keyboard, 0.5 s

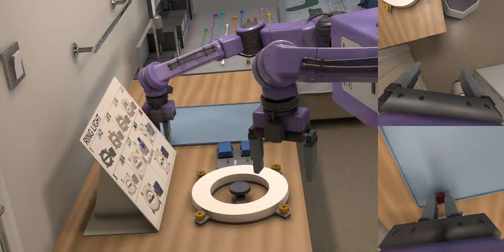R -180 847 1790, 0 100 1, 99 0 -17, 21. L 114 588 1053, 0 100 0, 88 0 -48, 94. Base. Camera 868, -5 41 91, 99 12 0

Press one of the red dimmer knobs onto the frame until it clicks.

R> d16 r32 w4 x11
